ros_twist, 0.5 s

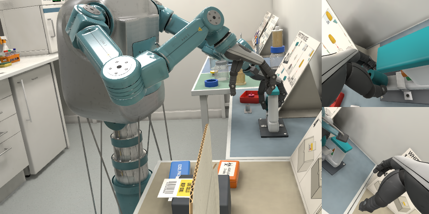R 520 -171 192, 0 0 -100, 97 23 0, 80, tips 15 -1 125, 24 94 126, 7 94 126. L 549 77 73, 0 -1 -100, -76 -65 0, 39, tips 15 -19 124, 24 -73 125, 6 -74 125. Base. Camera 670 -1121 450, -39 87 -29, 92 38 -11

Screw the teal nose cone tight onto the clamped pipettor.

right_twist: {linear: {x: 0.000, y: 0.000, z: 0.000}, angular: {x: 0.00, y: 0.00, z: 0.00}}
right_gripper: {position: 0.080}
right_thumb: {thumb_x: 0.000, thumb_y: 0.000, thumb_z: 0.000}
right_index: {index_x: 0.000, index_y: 0.000, index_z: 0.000}
right_middle: {middle_x: 0.000, middle_y: 0.000, middle_z: 0.000}
left_twist: {linear: {x: -0.003, y: 0.000, z: -0.001}, angular: {x: 0.00, y: -0.01, z: 0.19}}
left_gripper: {position: 0.032}
left_thumb: {thumb_x: 0.000, thumb_y: -0.002, thumb_z: 0.000}
left_index: {index_x: 0.000, index_y: 0.008, index_z: 0.000}
left_middle: {middle_x: 0.000, middle_y: 0.007, middle_z: 0.000}
cmd_vel: {linear: {x: 0.000, y: 0.000}, angular: {z: 0.000}}
